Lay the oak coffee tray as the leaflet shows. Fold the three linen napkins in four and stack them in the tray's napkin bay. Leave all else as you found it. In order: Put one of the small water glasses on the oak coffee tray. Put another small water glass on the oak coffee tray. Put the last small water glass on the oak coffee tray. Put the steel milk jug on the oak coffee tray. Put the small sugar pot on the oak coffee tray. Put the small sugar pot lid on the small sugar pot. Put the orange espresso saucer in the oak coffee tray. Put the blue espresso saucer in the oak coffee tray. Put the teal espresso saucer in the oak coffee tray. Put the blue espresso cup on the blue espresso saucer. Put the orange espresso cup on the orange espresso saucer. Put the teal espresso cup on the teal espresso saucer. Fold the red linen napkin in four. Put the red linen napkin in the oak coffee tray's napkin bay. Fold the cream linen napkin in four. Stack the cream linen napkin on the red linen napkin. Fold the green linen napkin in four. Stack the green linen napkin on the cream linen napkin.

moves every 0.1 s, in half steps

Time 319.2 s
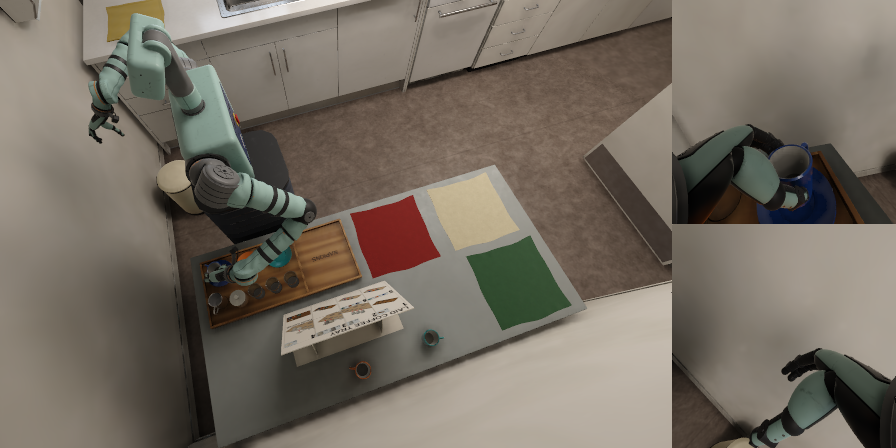C567 R273739446500600499406500465072t513497605i518581605m503582606e319688525 L379787324463580548585508552049t513487604i518423607m503428605e467737361

L498508498498500500500
L498508500
L500508500
L500510498
L500510498
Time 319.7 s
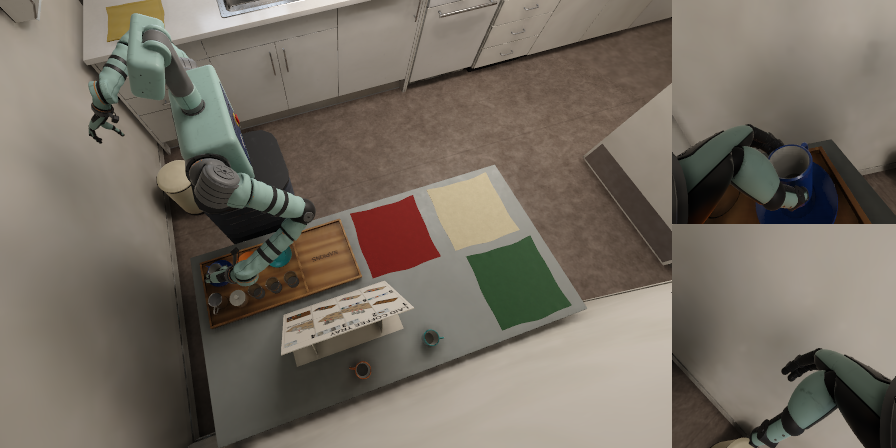C567 R273739446500600499406500465072t513497605i518581605m503582606e319688525 L379790323463580547585508552049t513487604i518423607m503428605e466738362

L500508500
L500506500
L500504498
L500502498
L500502500
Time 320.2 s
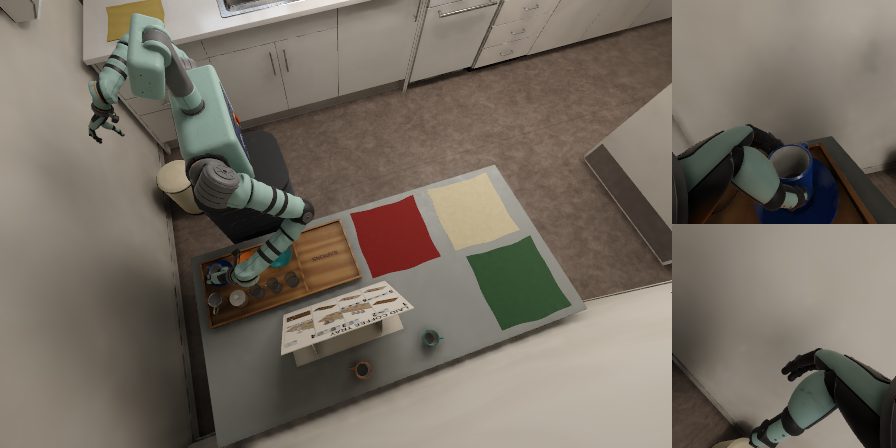C567 R273739446500600499406500465072t513497605i518581605m503582606e319688525 L379792323463580547585508552049t513487604i518423607m503428605e465739362

L500504500
hold
L500502498
hold
hold
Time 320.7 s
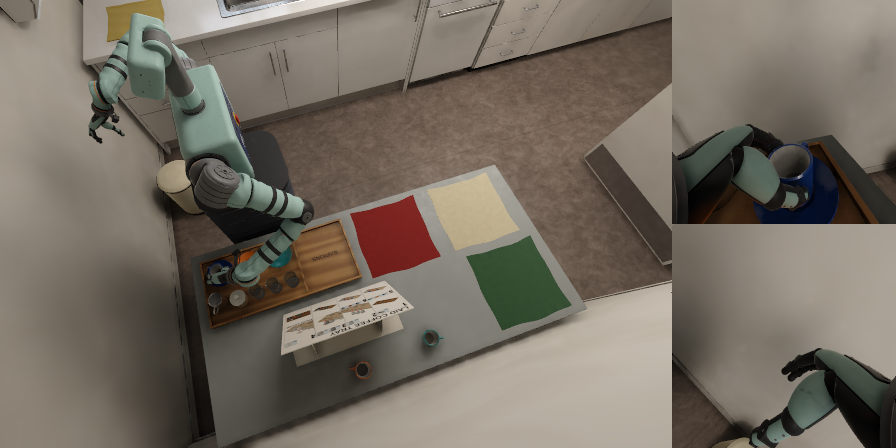C567 R274739446500600499406500465072t513497605i518581605m503582606e319688525 L379793323463580547585508552049t514487605i518423607m504428605e465739362

L500498500t498486498m500511499
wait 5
Lt500493499i500501500m500506499
Lt501500500i500501500m500501500
Lt500501500i500499500m500499500
Lt500501500i500498500m500498500
Lt500502500i500497500m500498500
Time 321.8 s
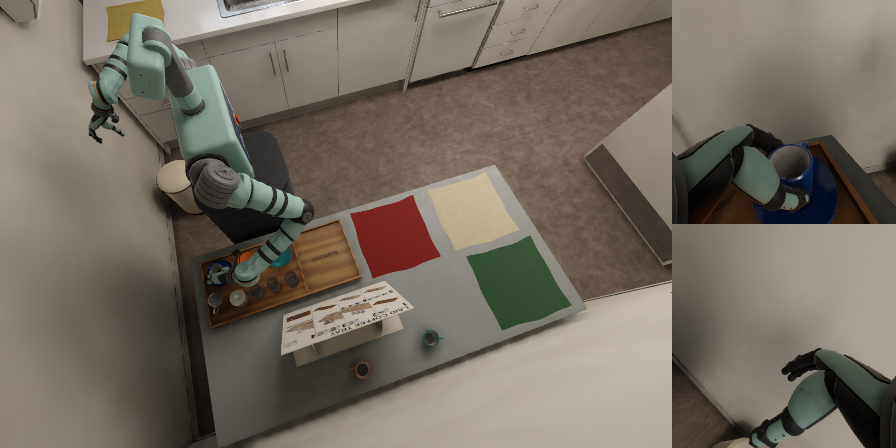C567 R273739446500600499406500465072t513497605i518581605m503582606e319688525 L379793324463580547585508552053t513489605i518421607m504426605e465739362

Lt500503500i500497500m500497500
Lt500514500i500493499m500492500
Lt500517500i500493498m500489500
Li500494499
Li500497499
Li500496499
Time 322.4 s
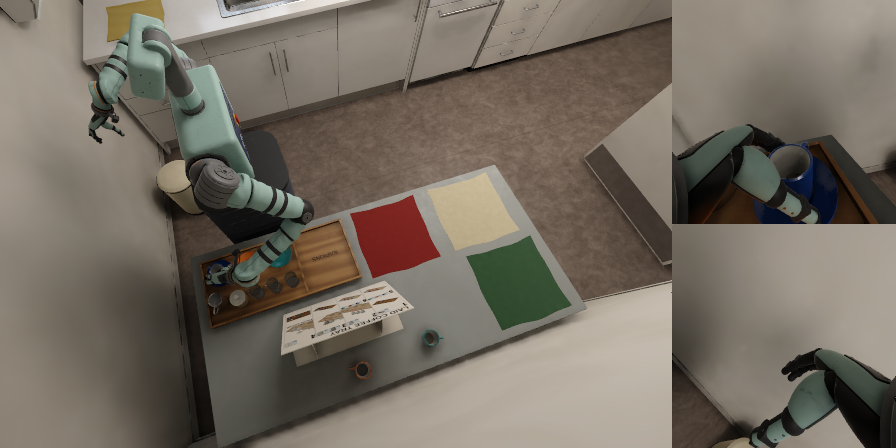C567 R273739446500600499406500465072t513497605i518581605m503582606e319688525 L379793324463580547585508552080t513506605i518413605m504415605e465739362

hold
Li500499500
Li500501500
Li500502501
Li500503501
hold
L500490498
L501474496
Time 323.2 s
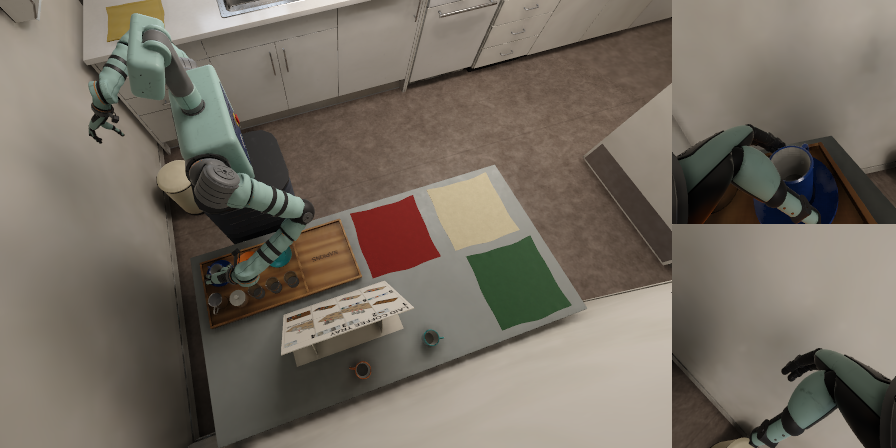C567 R273739446500600499406500465072t513497605i518581605m503582606e319688525 L379791323463580547585508552080t513507604i518415605m504415605e465739362

L503454493
L507436487502498502500
L517430477502494502500
L530430461504486503500e530466491
L540432451506480503500e529464495
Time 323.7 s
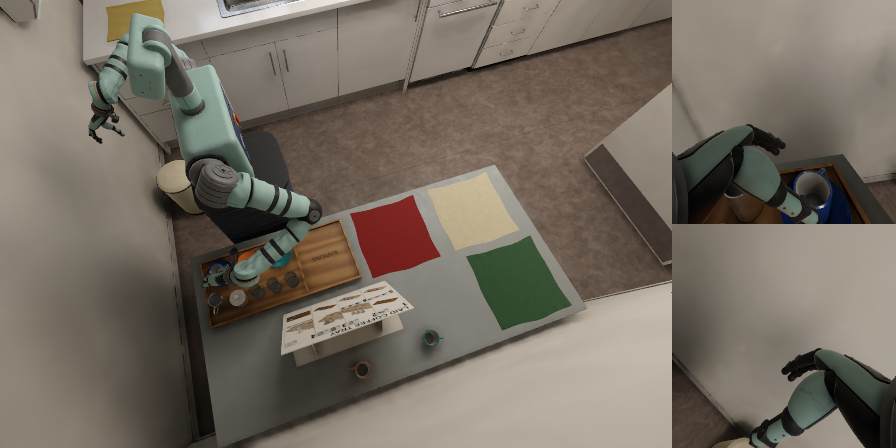C567 R273739446500600499406500465072t513497605i518581605m503582606e318689525 L384774316459579546581508559080t513507604i518415606m504415605e473732358

L545436443506478503500e530460493
L548438440506476503500e528458493
L548440438507476503500e518472501
L549440436507476505500e500498512
L549440436505476505500e489516514
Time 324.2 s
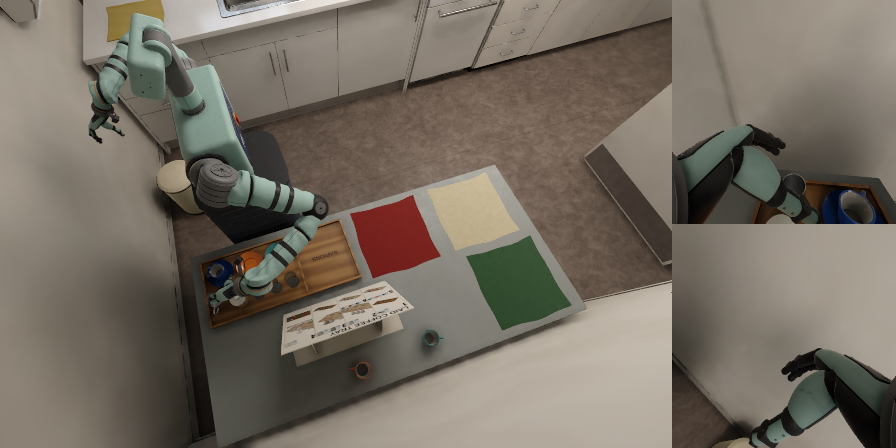C567 R274739446500600499406500465072t513497605i518581605m503582606e319688525 L397757300447575540566506575080t513507604i518415606m504414605e478724358

L545442435505476505500e483526505
L542446431503476505500e488520490
L541450424503476505500e501500474
L537452422503476507500e509486465
L537452422503476507500e511480461
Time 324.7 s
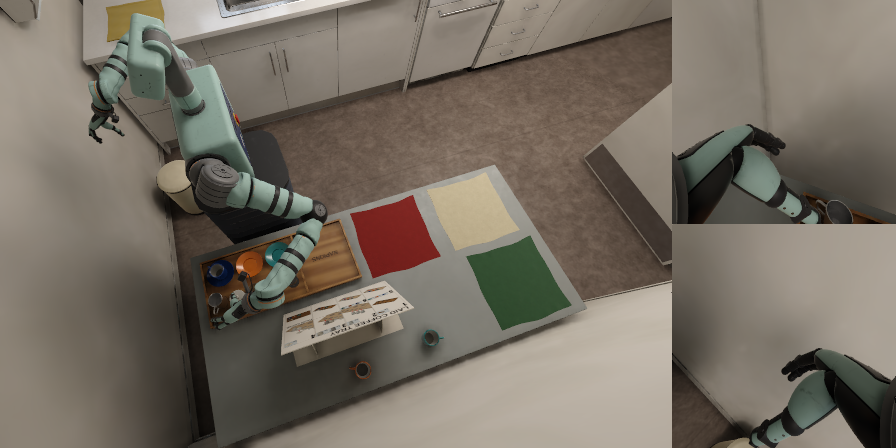C567 R274739446500600499406500465072t513497605i518581605m503582606e319688525 L408743280436571530547506588080t513507604i518415606m504414605e477725353

L537452422503476507500e501494462
L535452421503476507500e493504460
L535450421503476507500e496496458
L535450421503474507500
L535452421501474506500
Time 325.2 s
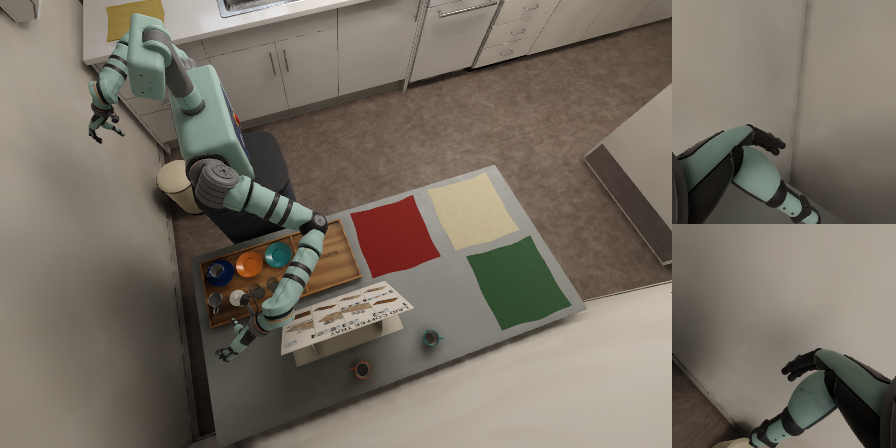C567 R274739446500600499406500465072t513497605i518581605m503582606e319688525 L418730258427566517527505596080t513507604i518415606m504414605e478722341

L537452422501476504500
L537450424503476507500
L534454429501476506500
L528462438501480504500
L521468451501484504500
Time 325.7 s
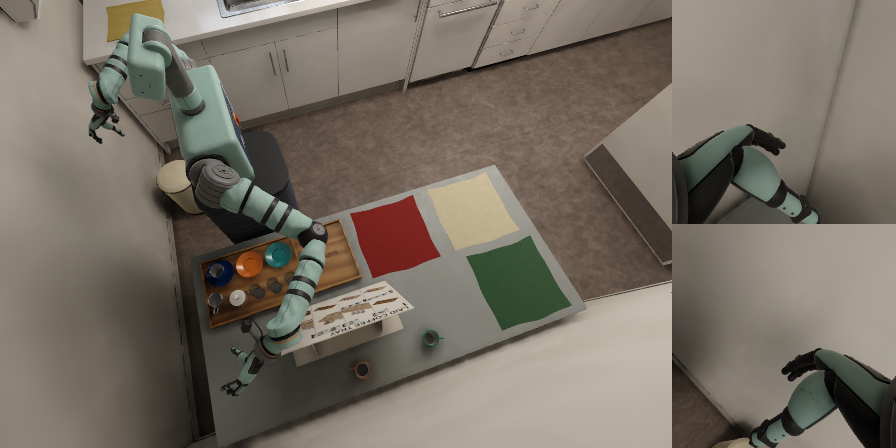C567 R274739445500600499406500465072t513497605i518581605m503582606e319688525 L427718238422562504508503600080t513507604i518415606m504414605e478714330

L515476464500488502500
L510484480500492500500
L503492493
L500496498
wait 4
L498496502
hold
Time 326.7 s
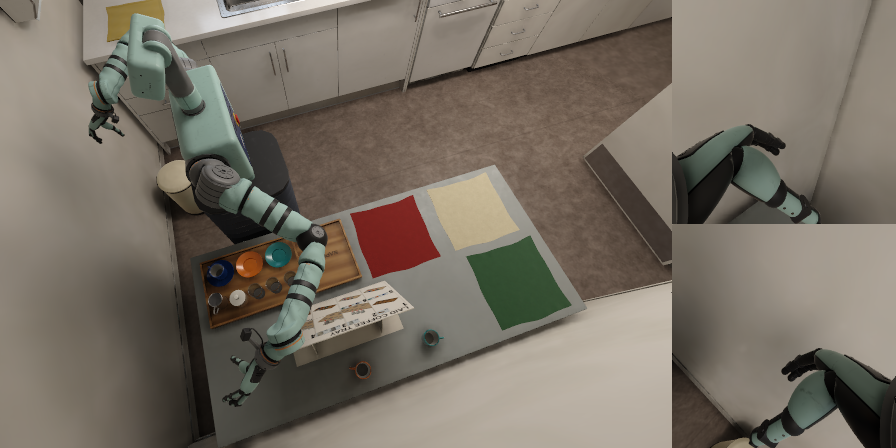C567 R274739445500600499406500465072t513497605i518581605m503582606e319688525 L428716234421561500503503600080t513507604i518415606m504414605e478711326

hold
L500498502
B495500500
B485500501
B475500502
B465500502
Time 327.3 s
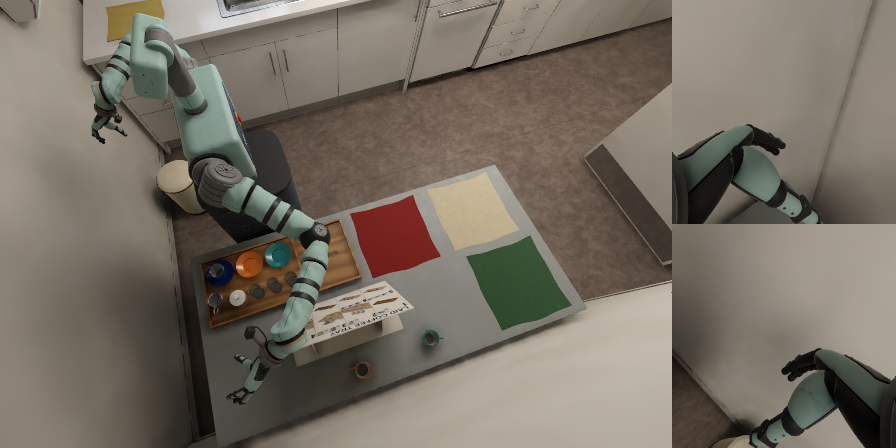C567 R277740446501600500406501465072t513497605i518581605m503582606e324688527 L433716236422562500503503600080t513507604i518415606m504414605e484711329

B456500503
B449499503
B443499504
B438499504
B436500504
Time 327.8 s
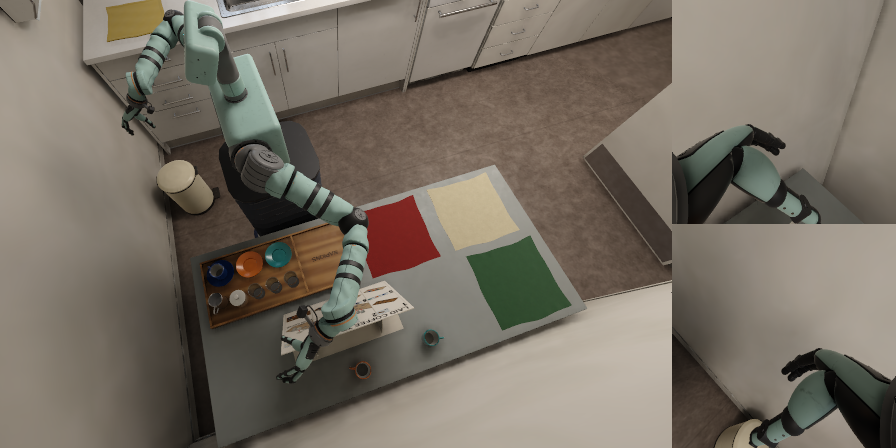C567 R306739456500600500407500464072t513497605i518581605m503582606e350688536 L464716248421561499501503600080t513507604i518415606m504414605e512711341

L500496502 B435500504
B436499504
B439499504
B443500504
B448500503
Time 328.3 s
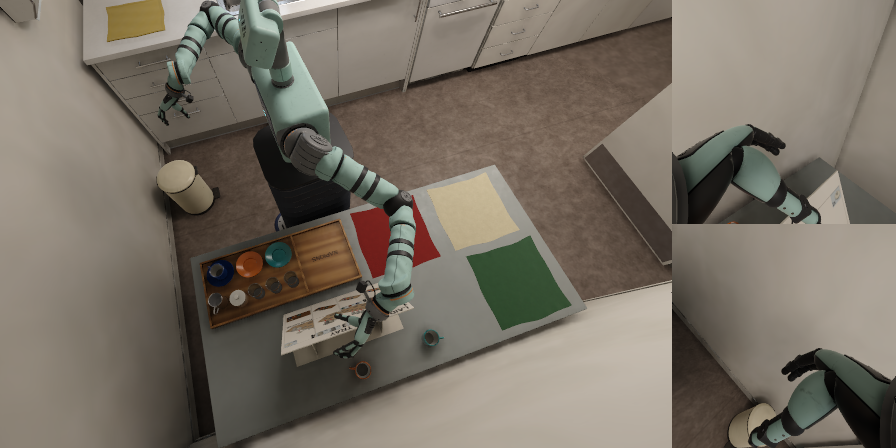C567 R338739468500600499407500462072t513497605i518581605m503582606e380688548 L500716262421561498500503600080t513507604i518415606m504414605e545711355

B456499503
B464499502
B474500502
B484500501
B493500500
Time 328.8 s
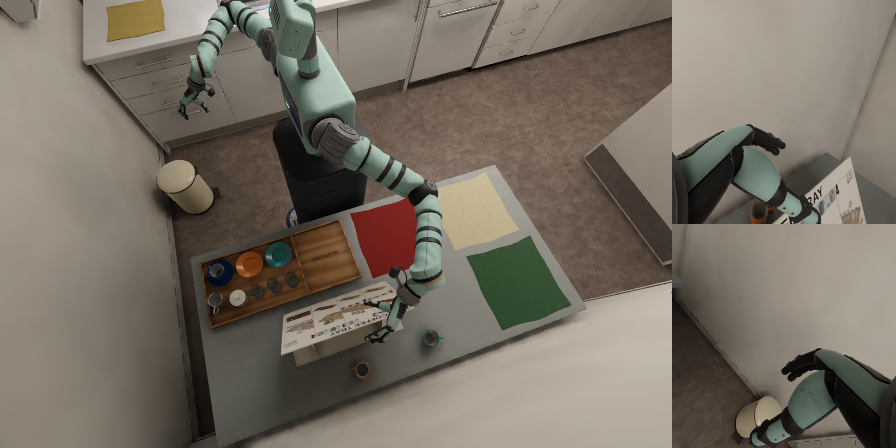C567 R354739474500600499408499461072t513497605i518581605m503582606e395689554 L517716269421561497499503600080t513507604i518415606m504414605e562711362

B492501501
B483503504
B471504507
B461505508
B452507510
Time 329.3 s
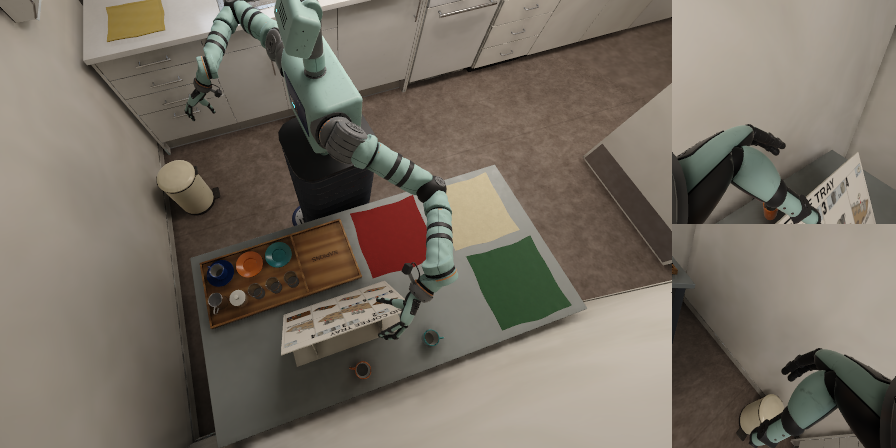C567 R363740474501600500408501460072t513497605i518581605m503582606e406688557 L529716272422562496497503600080t513507604i518415606m504414605e576711368

B444508512
B440508512
B439508512
B440507513
B443507512
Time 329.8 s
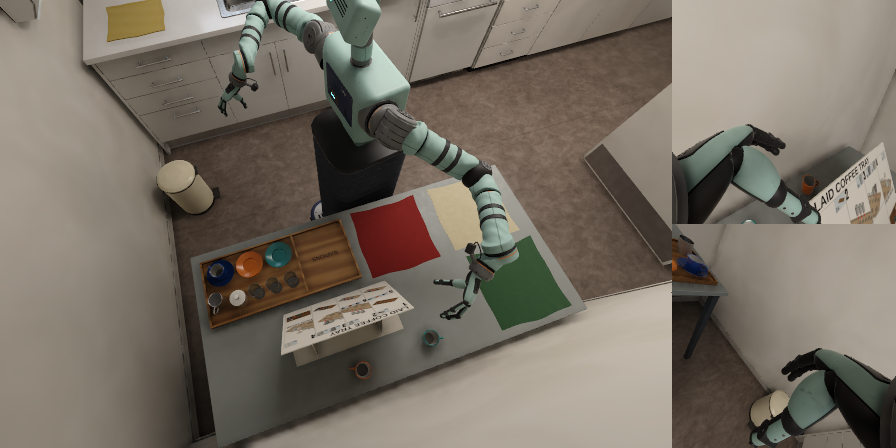C567 R396739478500600500410500456072t513497605i518581605m503582606e432688562 L572716285421561492493503600080t513507604i518415606m504414605e611711382

B448507511
B455506510
B464505507
B475503505
B488501503
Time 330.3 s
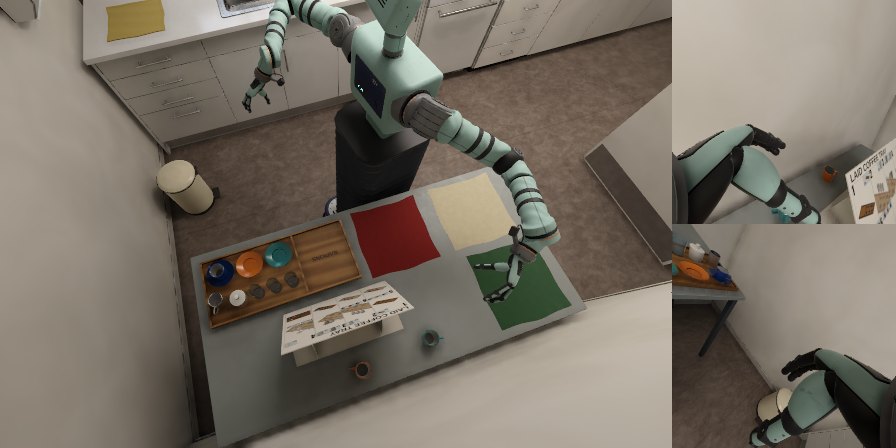C567 R417738483500600499412499453072t513497605i518581605m503582606e449689567 L600716295421561490489503599080t513507604i518415606m504414605e634711392

hold
hold
hold
hold
hold
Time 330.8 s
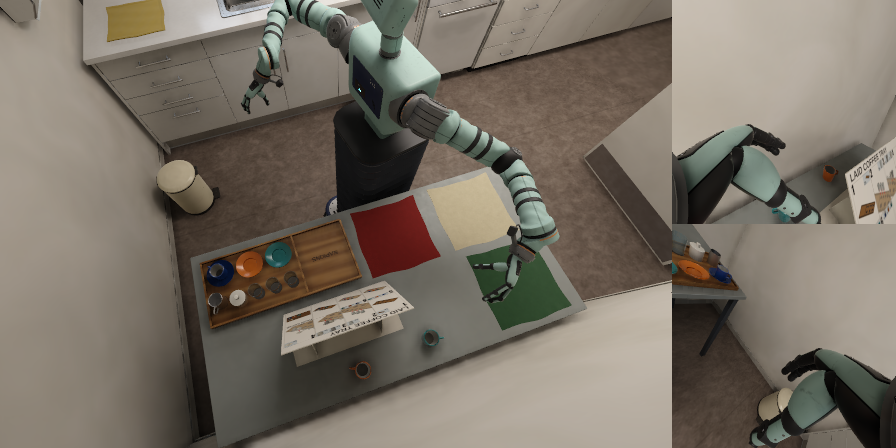C567 R415740482500600500412500453072t513497605i518581605m503582606e450688567 L598716294422562490489503599080t513507604i518415606m504414605e635711393

hold
hold
hold
hold
hold
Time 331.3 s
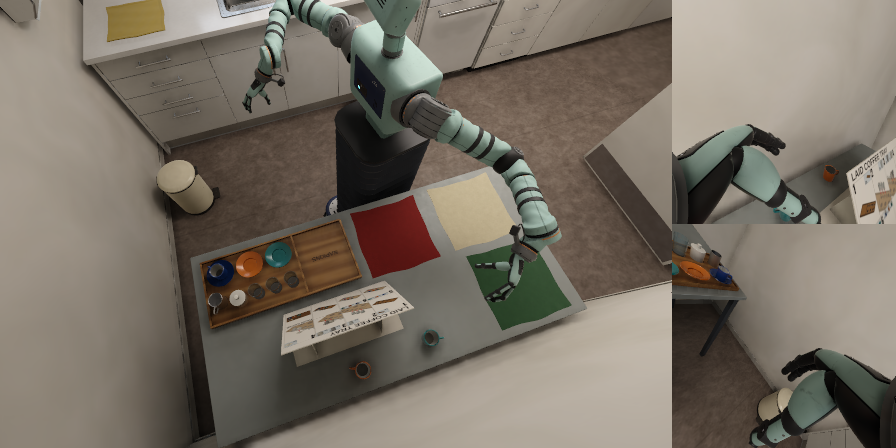C567 R417739482500600499412500452072t513497605i518581605m503582606e450688567 L599716295422561490489503599080t513507604i518415606m504414605e635711393

R498504502 L498502500
R500512502e500514500 L500512502e502508502
R502522500e498524500 L502522502e504516503
R500532500e496534499 L500530500e502526500
R498538500e498538500 L498536500e500532500
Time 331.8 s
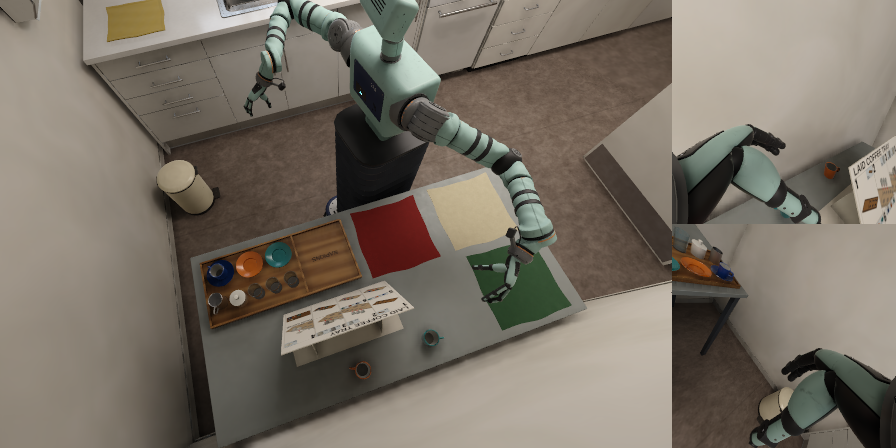C567 R417745482500600500412500453072t513497605i518581605m503582606e450694567 L599721295422561490489503599080t513507604i518415606m504414605e635715393

R498546500e498540500 L496544499e498536502
R498544500e496538499 L496542499e498536502
R498540500e496538499 L498540502e498538502
R498542502e496540499 L500540502e496540501
R498540502e496538499 L500538500500500498500e496538499
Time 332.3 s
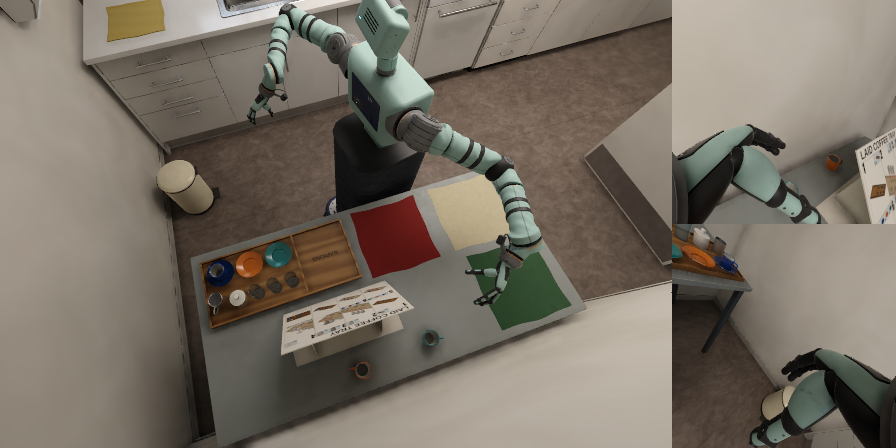C567 R416758482500600500412500452072t513497605i518581605m503582606e449705567 L599734295422561490489503599080t513507604i518415606m504414605e635725394

R500538502500500498500e496536499 L500536500e496536499
R500540500e496538499 L498538500e496538501
R498542500e494538499 L498540502e494540501
R498542502e494536499 L500540502e494540501
R498542502e494536499 L500540500e492540500
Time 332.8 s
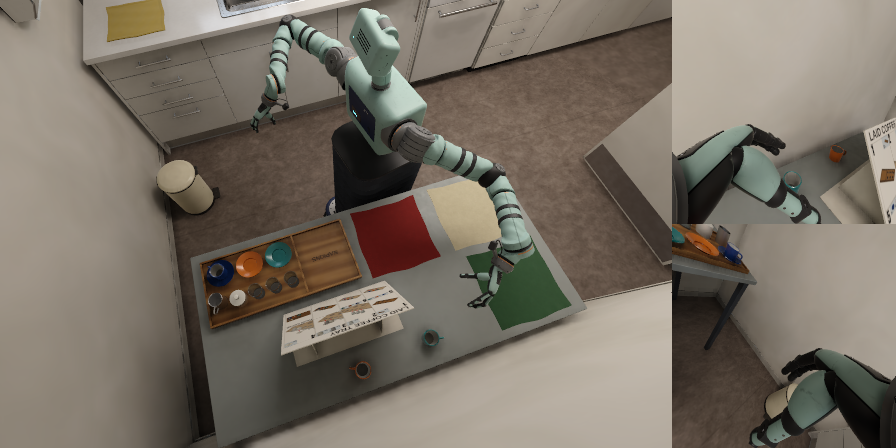C567 R416770482501600500412501452072t513497605i518581605m503582606e448715567 L599746295422562490489503599080t513507604i518415606m504414605e633736394

R500542500e494536499 L498540500e492540500
R500540500e494534499 L498540502e492540500
R500540500e494534499 L500540502e492540500
R500544500e494536499 L500542500e490542500
R500540502e494530499 L500538500e490538500
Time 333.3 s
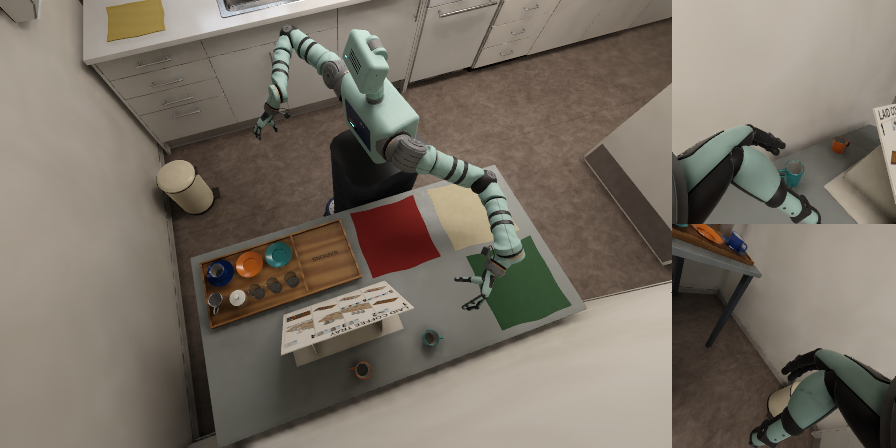C567 R416782482501600500412501452072t513497605i518581605m503582606e446725567 L598759294422562490489503599080t513507604i518415606m504414605e631748394

R500538502e494528499 L500538502e490538500
R500542502e494530497 L500540502e490540500
R500538498e494540499 L500536500e490538498
R500532498e498562502 L500530500e492534499
R500530500e499566504 L502526502e492530499
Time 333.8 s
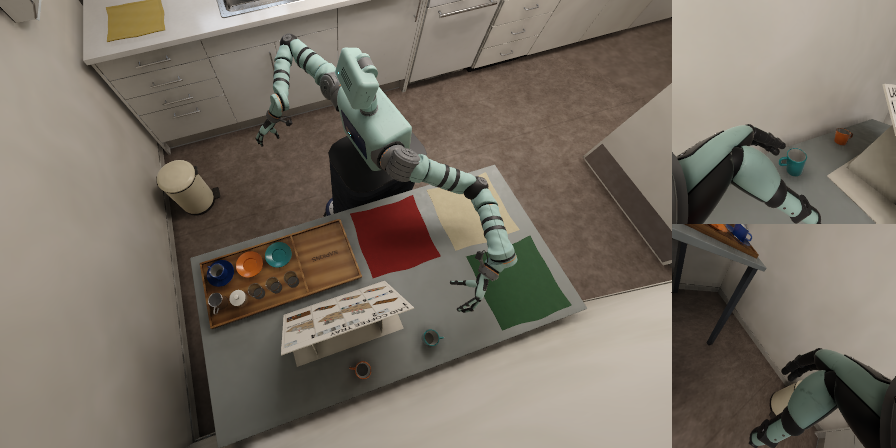C567 R416793482501600500412501452072t513497605i518581605m503582606e445737567 L598769294422562490489503599080t513507604i518415606m504414605e628758394

R499542504502500498500e498566502 L502530502e490532500
R498550502503500496500e492558499 L502532502e490532500
R496548499503500494500e489542494 L500528502e488530498
R496542499e487528493 L502522500e490530498
R498526500500500498500e493518497 L502514500500500502500e492522499
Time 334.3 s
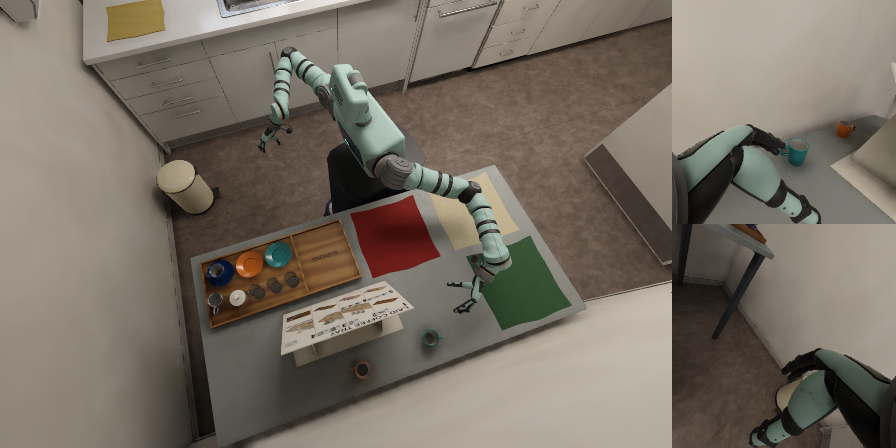C567 R415806482504600502412505452072t513497605i518581605m503582606e443750566 L598777294422562490489503599080t513507604i518415606m504414605e625766394

R500510502e497508495 L504504503
hold
R504500503
hold
hold
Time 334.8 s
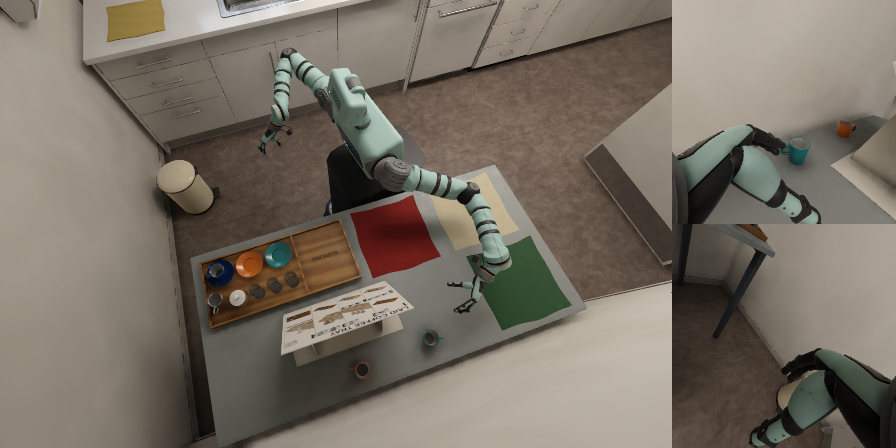C567 R415807482505600502412505452072t513497605i518581605m503582606e442751566 L599778295422561490489503599080t513507604i518415606m504414605e625767394

L490500490e494516489
L482500476500500502500e488526475
L475502463499500504500e487520461
L464504452499500504500e488510455
L457502445499498504500
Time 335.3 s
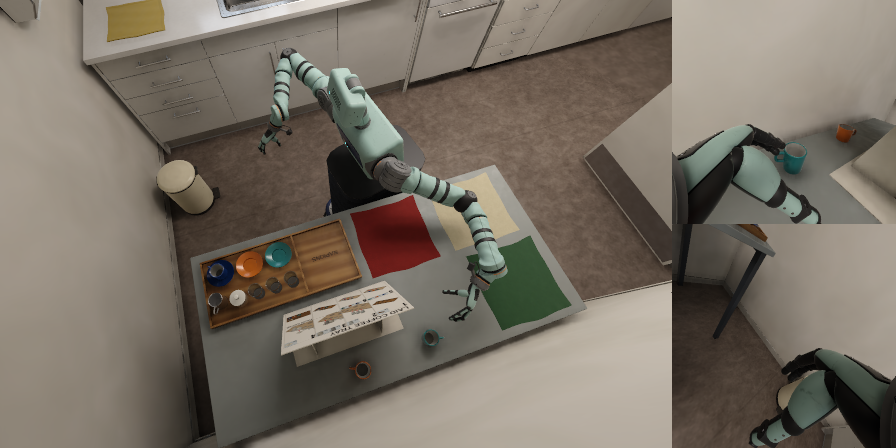C567 R415807482505600502412505452072t513497605i518581605m503582606e442751566 L593779287420560490490503599080t513507604i518415606m504414605e622771385

L452502440499498504500
L451502438497500506500
L453502436497500506500
R502498502 L453502436499498504500
L451502438499498504500
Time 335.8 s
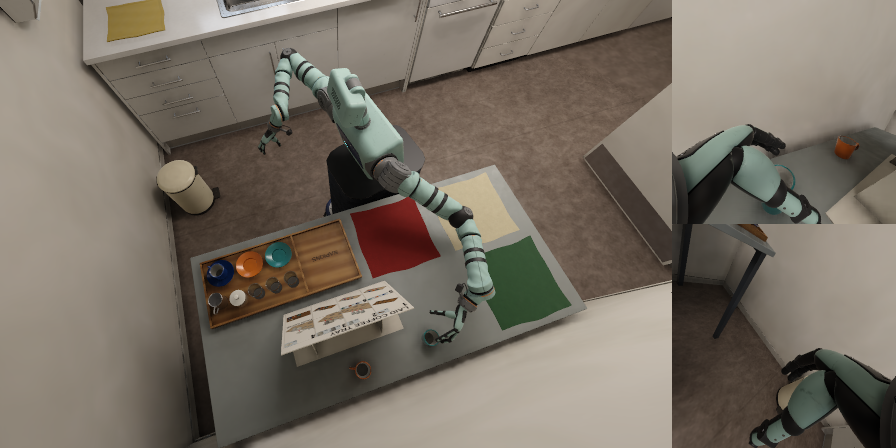C567 R415807482505600502412505452072t513497605i518581605m503582606e442751566 L579780269418556490489503599080t513507604i518415606m504414605e615772369

L450504440497498504500
L448504441497498504500
L442506450499498504500
L434510459499498504500
L431512467497498504500
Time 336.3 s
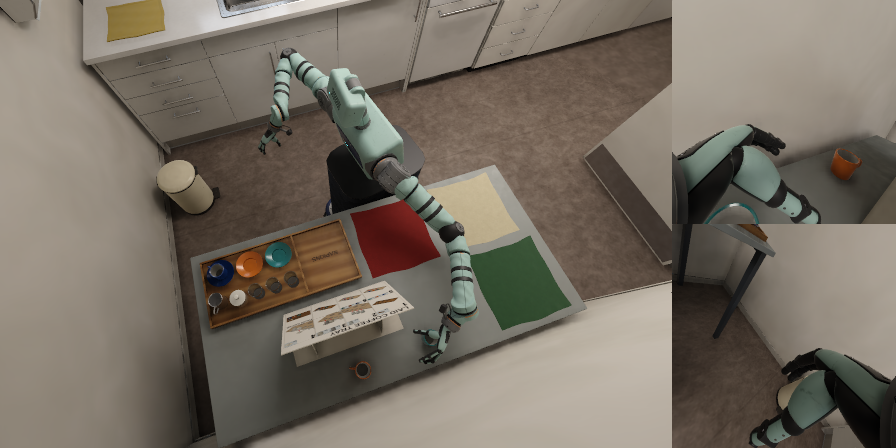C567 R415807482505600502412505452072t513497605i518581605m503582606e442751566 L563783254415552489489503599080t513507604i518415606m504414605e604773354

L428514470497500504500
L428514472499500504500
L430512472
L439512476500498502500
L449508480
